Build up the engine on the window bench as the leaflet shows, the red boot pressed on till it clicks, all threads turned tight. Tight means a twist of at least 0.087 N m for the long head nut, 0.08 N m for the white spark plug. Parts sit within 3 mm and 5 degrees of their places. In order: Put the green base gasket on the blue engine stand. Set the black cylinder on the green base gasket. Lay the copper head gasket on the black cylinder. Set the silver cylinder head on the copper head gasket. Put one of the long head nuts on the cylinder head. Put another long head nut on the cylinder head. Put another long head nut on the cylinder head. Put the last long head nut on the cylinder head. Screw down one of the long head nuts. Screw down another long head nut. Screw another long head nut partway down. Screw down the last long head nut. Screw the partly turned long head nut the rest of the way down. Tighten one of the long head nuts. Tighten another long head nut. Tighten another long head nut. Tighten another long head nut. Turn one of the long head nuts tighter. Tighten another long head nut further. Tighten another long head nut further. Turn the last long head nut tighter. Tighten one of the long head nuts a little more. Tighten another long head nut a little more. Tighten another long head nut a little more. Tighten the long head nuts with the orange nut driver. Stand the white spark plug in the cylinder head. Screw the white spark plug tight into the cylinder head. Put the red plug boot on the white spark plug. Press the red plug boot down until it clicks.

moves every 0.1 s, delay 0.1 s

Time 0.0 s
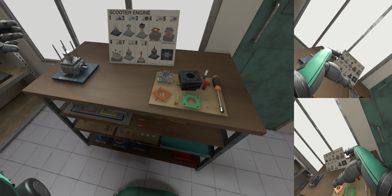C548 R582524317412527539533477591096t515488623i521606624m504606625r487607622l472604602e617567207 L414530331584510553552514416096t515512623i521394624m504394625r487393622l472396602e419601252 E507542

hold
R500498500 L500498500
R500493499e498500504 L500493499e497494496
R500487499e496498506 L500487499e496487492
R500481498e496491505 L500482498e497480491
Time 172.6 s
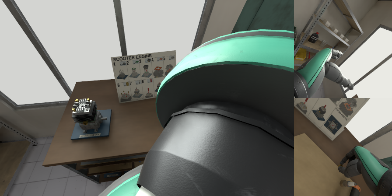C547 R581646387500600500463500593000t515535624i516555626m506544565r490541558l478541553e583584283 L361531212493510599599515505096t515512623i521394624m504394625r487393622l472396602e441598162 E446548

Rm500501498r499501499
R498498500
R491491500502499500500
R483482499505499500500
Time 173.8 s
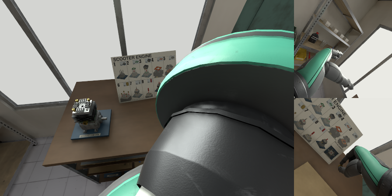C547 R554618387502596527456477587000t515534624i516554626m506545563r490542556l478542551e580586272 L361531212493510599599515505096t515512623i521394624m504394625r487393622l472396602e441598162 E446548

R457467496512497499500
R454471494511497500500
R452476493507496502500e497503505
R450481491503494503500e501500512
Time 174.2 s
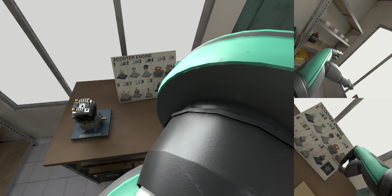C547 R535603386502590543452463580000t515534624i516554626m506545563r490542556l478542551e574591270 L361531212493510599599515505096t515512623i521394624m504394625r487393622l472396602e441598162 E446548

R449488489500494504500e494506513
R448492487498494505500e487511513
R448496486498494505500
R448499485498494505500
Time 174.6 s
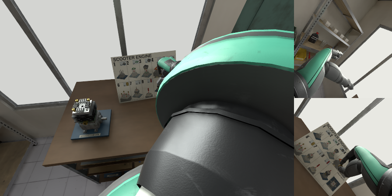C547 R513597381493589544448459575000t515534624i516554626m506545563r490542556l478542551e572594276 L361531212493510599599515505096t515512623i521394624m504394625r487393622l472396602e441598162 E446548

R448500484499494505500
R448500484499494505500
R448500484498494505500
R449501483498494505500
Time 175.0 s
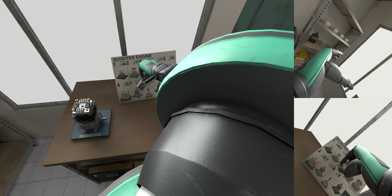C547 R490597374483589542445456571000t515534624i516554626m506545563r490542556l478542551e563599280 L361531212493510599599515505096t515512623i521394624m504394625r487393622l472396602e442598162 E446548

R449502481498494505500e487505514
R450503479497494504500e487504518
R451504477493495498500
R450504476489495493500
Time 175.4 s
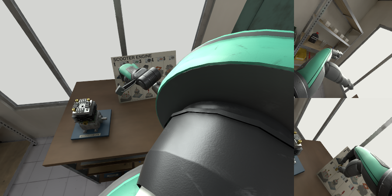C547 R467597365475589537442455568000t515534624i516554626m506545563r490542556l478542551e555602285 L361531212493510599599515505096t515512623i521394624m504394625r487393622l472396602e442598162 E446548

R450504474487495491500
R451506473486496490500
R452507471487496490500
R453506470487495491500e456493524
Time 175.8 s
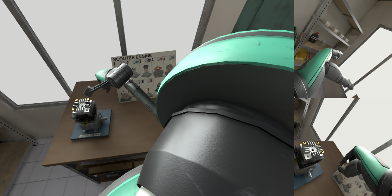C547 R447600353485597519433476570000t515534624i516554626m506545563r490542556l478542551e535605296 L361531212493510599599515505096t515512623i521394624m504394625r487393622l472396602e441598162 E446548

R457506472488495491500e462489524
R464507477490496492500e469488522
R477511485493498496500e484493513
R490514494
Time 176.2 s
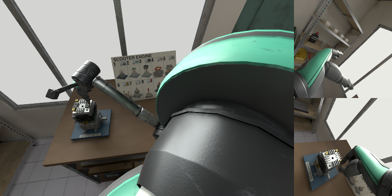C547 R429603341499600503427497568000t515534624i516554626m506545563r490542556l478542551e517601306 L361531212493510599599515505096t515512623i521394624m504394625r487393622l472396602e442598162 E446548

R498510498499499500500
hold
hold
R500499501
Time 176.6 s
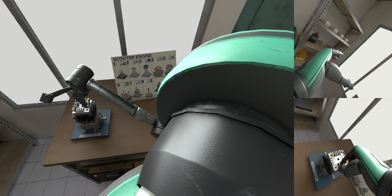C547 R427607339500600500426501567000t515534624i516554626m506545563r490542556l478542551e516601307 L361531212493510599599515505096t515512623i521394624m504394625r487393622l472396602e441598162 E446548

hold
hold
hold
R500499501
hold
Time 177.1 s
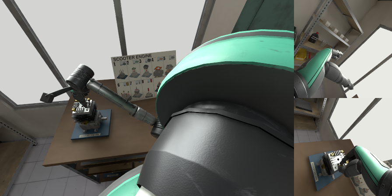C547 R427607339500600500426500567000t515534624i516554626m506545563r490542556l478542551e517601307 L361531212493510599599515505096t515512623i521394624m504394625r487393622l472396602e441598162 E446548

hold
hold
R499506499499501498500
R499510499498501497500
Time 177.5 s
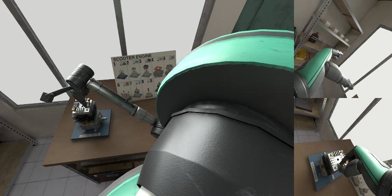C547 R427607339500600500426501567000t515534624i516554626m506545563r490542556l478542551e516601307 L361531212493510599599515505096t515512623i521394624m504394625r487393622l472396602e441598162 E446548

R499509499
R499506500
R500505500
R501504500
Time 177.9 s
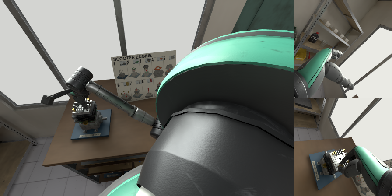C547 R426611339503600498427504568000t515534624i516554626m506545563r490542556l478542551e516601306 L361531212493510599599515505096t515512623i521394624m504394625r487393622l472396602e441598162 E446548

R501504500
R500505500
R500505500t502512496i501490496r500501500
R500505500
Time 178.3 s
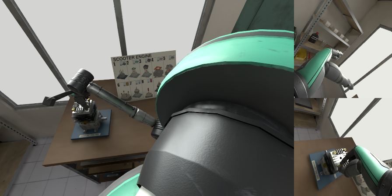C547 R426612339503600498427503568000t515534624i516553625m506545563r490542556l478542551e517601306 L361531212493510599599515505096t515512623i521394624m504394625r487393622l472396602e441598163 E446548

R500505501t502510497i501493497
R500505501t502508498i501494498m500500502r500500501l501499501
hold
Rm500499503r500499502l501499502
R499500501500500500500
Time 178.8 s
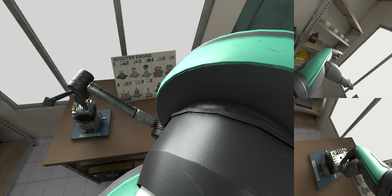C547 R426612339502600498427503568000t516534624i516553625m506545564r490542557l479541552e517601306 L361531212493510599599515505096t515512623i521394624m504394625r487393622l472396602e441598163 E446548

hold
Rt501510497i501494498m500500501r500500501l500500501
hold
R500500500r500500501
hold
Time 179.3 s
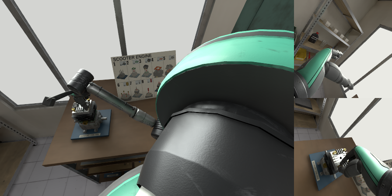C547 R426612339502600498427503568000t516534624i516553625m506544566r490542559l478541554e517601306 L361531212493510599599515505096t515512623i521394624m504394625r487393622l472396602e441598162 E446548

Rt500505499i501494498
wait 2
Rt500502499i500498499
Rt500500499i500501500
Rt500499500
Rt500498500i500502500
Rt500497501i500502500
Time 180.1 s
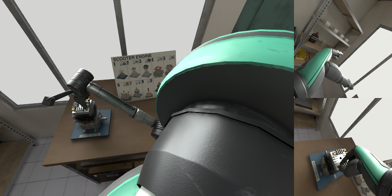C547 R426612339502600498427503568000t516539623i517553625m506544567r490542559l478541554e517601306 L361531212493510599599515505096t515512623i521394624m504394625r487393622l472396602e441598162 E446548

Rt500495501i499504500
Rt500489501i499509500m500500502r500500502l500500502
Rt499486502i498509501m500499505r500498503
Rt499485502i499508501r500498504
Rt499495501i498509501m500500505r500498503l500500502
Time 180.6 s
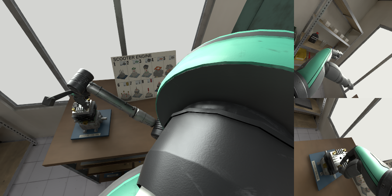C547 R426612339502600498427503568004t516531623i516557624m506544569r490541561l478541555e517601306 L361531212493510599599515505096t515512623i521394624m504394625r487393622l472396602e441598162 E446548

R497498503500500499500t500502500i499509501m500500502r500500502
R492494507t500505500i498510502m500500502r500500502
R489491508i498510502m500500501l500500501
R491489506499500500500i500501500r500500502
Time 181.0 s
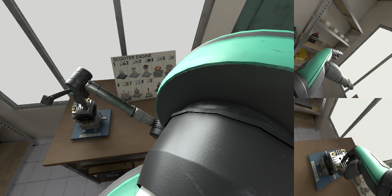C547 R425611340503600498427503568012t515527624i515565625m506543573r490540564l478541557e514600307 L361531212493510599599515505096t515512623i521394624m504394625r487393622l472396602e441598162 E446548

R494491504t500501500i500497500
R498495502l501498502
hold
hold
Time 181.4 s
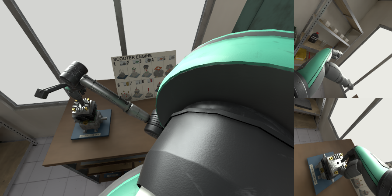C547 R422608342503600497427504568010t515529624i515565626m506543574r490540566l478540558e511599308 L361531212493510599599515505096t515512623i521394624m504394625r487393622l472396602e441598162 E446548

hold
hold
R490502495501497501500e500497506
R481504490502494502500e499495510
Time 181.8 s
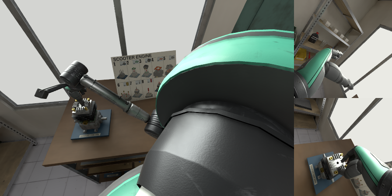C547 R422608342503600498426504568009t515529624i515564626m506543574r490540566l479539560e511599308 L361531212493510599599515505096t515512623i521394624m504394625r487393622l472396602e441598162 E446548

R480504490502494502500e496496506
R485504492501495502500e495498501
R491502495
hold
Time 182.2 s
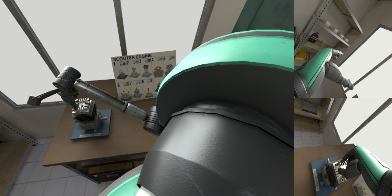C547 R414610338501600500421500561009t515529624i515564626m506543574r490540566l479539560e510597311 L361531212493510599599515505096t515512623i521394624m504394625r487393622l472396602e441598162 E446548

hold
hold
hold
hold
Rt500496501i500506501m500500505r500500501
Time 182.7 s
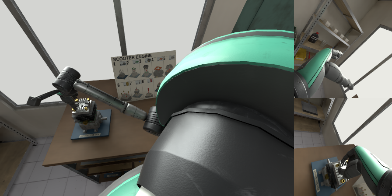C547 R414610338500600500421500561009t515529624i515564626m506543574r490540566l479539560e509597311 L361531212493510599599515505096t515512623i521394624m504394625r487393622l472396602e441598162 E446548

Rt500483502i501519502m499505523r500498512l501499504
Rt500469501i504530501m497528544r498509537l501500525
Rt500464498i505533498m496552545r496542553l497524546
Rt500473497i505524496m496555528r496568541l491557541
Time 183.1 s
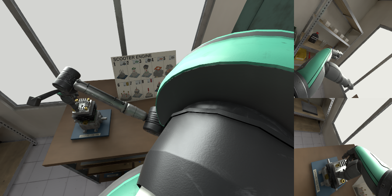C547 R414610338500600500421500561049t515508627i517588628m504556609r490540591l480536575e509597311 L361531212493510599599515505096t515512623i521394624m504394625r487393622l472396602e441598162 E446548

Rm501535508r498553519l492560520
Rm502518500r501531501l495544497
Rr501511498l501515494
Rr501506499l501508496
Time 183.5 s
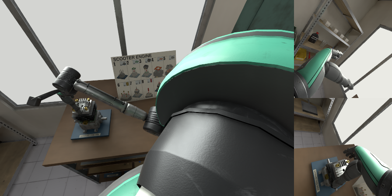C547 R414610338500600500421500561096t515489623i521606624m504604626r487603622l471599605e509597311 L361531212493510599599515505096t515512623i521394624m504394625r487393622l472396602e441598162 E446548

R500501499
R500509499
R501517499500499500500
R506513495
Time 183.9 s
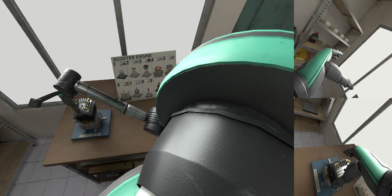C547 R414612338500600500421500561096t515488623i521606624m504606626r487607622l472604602e510597310 L361531212493510599599515505096t515512623i521394624m504394625r487393622l472396602e441598162 E446548

R511505493
R513500500
R513500510
R514499516
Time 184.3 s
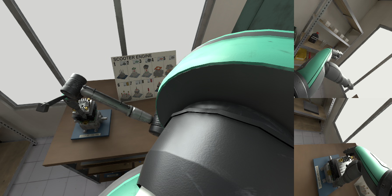C547 R418615337500600500420500560096t515488623i521606624m504606626r489611620l472604602e515599309 L361531212493510599599514505096t515512623i521394624m504394625r487393622l472396602e442598162 E446548

R514500517500501500500r499495502
R515499520
R513500520m497495500r500499500
R500500513i497497501m499498500r500501500
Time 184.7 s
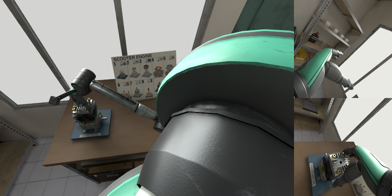C547 R423614344500600500420500560096t515488623i525609623m505607625r487606622l472604602e519599312 L361531212493510599599514505096t515512623i521394624m504394625r487393622l472396602e442598163 E446548

R486501502i496494502
R475499484i499498501
R475499471
R489499473i500501500
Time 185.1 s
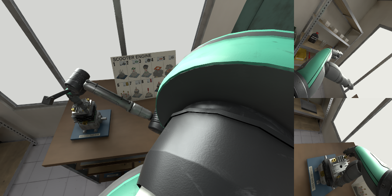C547 R416615341500600500421500561096t515488623i521605624m504606625r487607622l472604602e514598311 L361531212493510599599515505096t515512623i521394624m504394625r487393622l472396602e441598162 E446548

R505500484
R514500499
R515500512
R514500518r498497500
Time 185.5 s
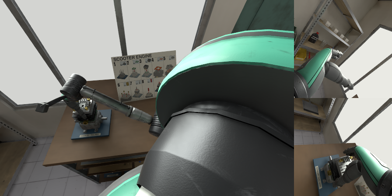C547 R418615337500600500420500561096t515488623i521605624m504606625r489611621l472604602e515599309 L361531212493510599599514505096t515512623i521394624m504394625r487393622l472396602e441598163 E446548

R514500518r498494501
R515500519r500498500
R513500518m497495501
R500499513r500501500
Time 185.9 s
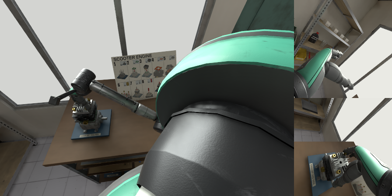C547 R423615343500600500420500560096t515488623i525609623m504607625r487606621l472604602e519599312 L361531212493510599599514505096t515512623i521394624m504394625r487393622l472396602e442598163 E446548

R486500503i496494502
R476500485i499498501
R475500471
R489499473i501501500
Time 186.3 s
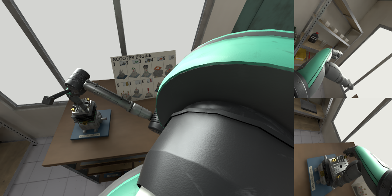C547 R417615341500600500421500561096t515488623i520605624m504606625r487607621l472604602e514598311 L361531212493510599599515505096t515512623i521394624m504394625r487393622l472396602e441598162 E446548

R505499484
R514500499
R515500511
R514500518
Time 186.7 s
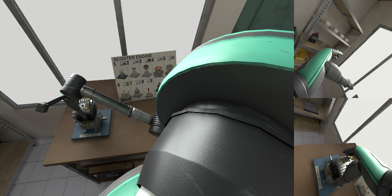C547 R418614337500600501420500561096t515488623i521606624m504606625r489611620l472604602e515599309 L361531212493510599599514505096t515512623i521394624m504394625r487393622l472396602e442598163 E446548

R514501518r499494502
R515500520m497500500r500498501
R513500519m497495501
R500500513m499498500
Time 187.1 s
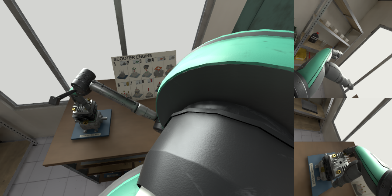C547 R423614344500600500420500560096t515488623i525609623m504607625r487606622l472604602e519599312 L361531212493510599599514505096t515512623i521394624m504394625r487393622l472396602e442598163 E446548

R486501502i495495502
R476499484i498498501
R476500471i500499500m500501500
R489500473i501500500
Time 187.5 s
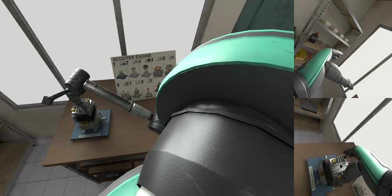C547 R417615341500600500421500561096t515488623i520605624m504606625r487606622l472604602e514598311 L361531212493510599599515505096t515512623i521394624m504394625r487393622l472396602e441598162 E446548

R505499484
R513499500
R514500512i500503499
R515500518r498498500
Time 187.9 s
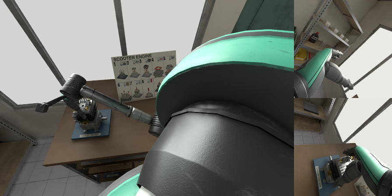C547 R418615337500600500420500560096t515488623i521604625m504607625r490610621l472604602e514599309 L361531212493510599599514505096t515512623i521394624m504394625r487393622l472396602e441598163 E446548

R515500518
R515500520
R512500518m497494501
R500500512m499498501
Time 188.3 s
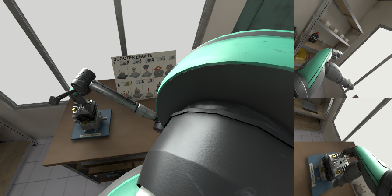C547 R423614344500600500420500560096t515488623i525609623m504607625r488606621l472604602e519599311 L361531212493510599599514505096t515512623i521394624m504394625r487393622l472396602e442598162 E446548

R486501502i496495502m500499500
R476500485
R475500473i500499500
R483499478i501500500m500501500
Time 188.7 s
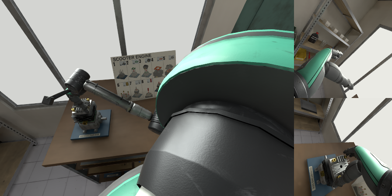C547 R417615341500600500421500561096t515488623i520605624m504606625r488607621l472604602e514598311 L361531212493510599599515505096t515512623i521394624m504394625r487393622l472396602e441598162 E446548

hold
Ri500501500
hold
R501500501
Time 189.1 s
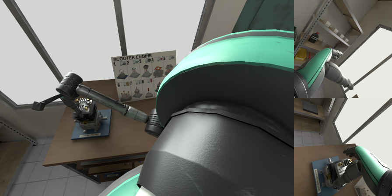C547 R414615338500600500421500561096t515488623i521606624m504607625r488607621l472604602e511598309 L361531212493510599599515505096t515512623i521394624m504394625r487393622l472396602e441598162 E446548

hold
R500500499
hold
hold
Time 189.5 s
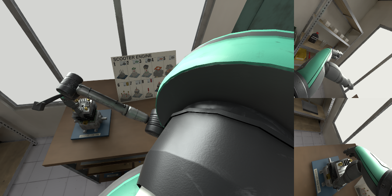C547 R414615338500600500421500561096t515488623i521606624m504607625r488607621l472604602e511598309 L361531212493510599599515505096t515512623i521394624m504394625r487393622l472396602e442598162 E446548

hold
hold
R500500500
hold
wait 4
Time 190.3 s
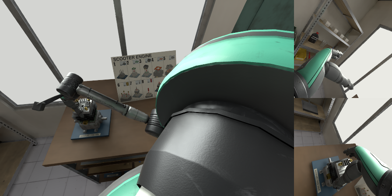C547 R414615338500600500421500561096t515488623i521606624m504607625r488607621l472604602e511598309 L361531212493510599599515505096t515512623i521394624m504394625r487393622l472396602e441598162 E446548

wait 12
R506500496
R511501493
R513501500
R513500510e512499507
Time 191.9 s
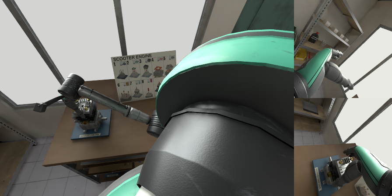C547 R416615336500600500421500561096t515488623i521606624m504607625r488607621l472604602e513599308 L361531212493510599599515505096t515512623i521394624m504394625r487393622l472396602e442598162 E446548

R514500516
R514500517r499495502
R515500519r500499501
R512500518m498494501
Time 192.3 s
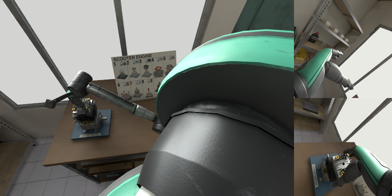C547 R421615341500600500420500560096t515488623i521606624m506611624r487607621l472604602e518599311 L361531212493510599599514505096t515512623i521394624m504394625r487393622l472396602e442598162 E446548

R500500513m500498500
R487501504i495495502
R476500485i498497501
R475499471i500499500m500501500
